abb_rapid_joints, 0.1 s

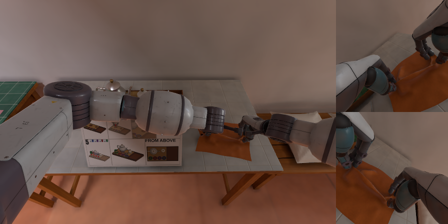R joints 65 73 -86 115 28 -48 70, 576 -368 45, -1 -1 -100, 100 -2 -1, 18, tips 21 39 153, 31 77 155, 6 77 155. L joints 81 12 -101 100 29 -75 89, 594 -195 61, -1 0 -100, -98 19 1, 0, tips 21 -49 154, 29 -67 156, 6 -63 155. Torso joints 547. Base. Head 0 49. Camera 136 0 723, 66 0 -75, 0 -100 0
T_ROB_R: MoveAbsJ [65.3,72.6,-86.4,115.2,27.7,-47.8,69.8], vmax, fine, tool0;
T_ROB_R: g_MoveTo 17.8;
T_ROB_R: Set_thumb [20.9,39.2,153.2];
T_ROB_R: Set_index [30.7,77.2,155.1];
T_ROB_R: Set_middle [6.1,77.5,155.1];
T_ROB_L: MoveAbsJ [81.0,12.4,-101.2,99.5,29.3,-75.1,89.4], vmax, fine, tool0;
T_ROB_L: g_MoveTo 0.0;
T_ROB_L: Set_thumb [21.1,-49.1,154.1];
T_ROB_L: Set_index [29.5,-66.9,155.9];
T_ROB_L: Set_middle [5.8,-62.6,155.1];
Set_torso [546.5];
Set_base [0.0,0.0,0.0];
Set_head [0.0,48.7];

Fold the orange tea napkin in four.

T_ROB_R: MoveAbsJ [65.0,72.3,-86.4,115.3,27.0,-48.2,70.7], vmax, fine, tool0;
T_ROB_R: g_MoveTo 15.1;
T_ROB_R: Set_thumb [20.9,38.2,153.2];
T_ROB_R: Set_index [29.7,77.2,155.1];
T_ROB_R: Set_middle [6.1,76.4,155.1];
T_ROB_L: Set_thumb [23.1,-67.7,147.7];
T_ROB_L: Set_index [28.8,-52.1,150.2];
T_ROB_L: Set_middle [6.4,-56.3,152.1];
